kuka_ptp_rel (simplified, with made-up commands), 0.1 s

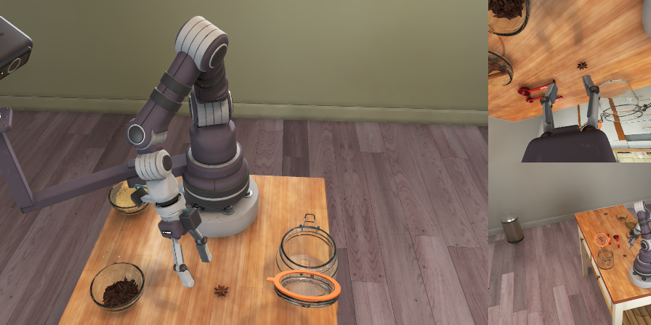R joints 9 29 -49 133 -44 18 99, 197 -98 85, 29 17 -94, -70 71 -9, 46. Camera 637 -172 647, -73 27 -62, 35 94 -2

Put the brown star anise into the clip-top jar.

PTP_REL {A1 1.85, A2 2.06, A3 1.13, A4 0.04, A5 -2.01, A6 -0.87, A7 -1.53}
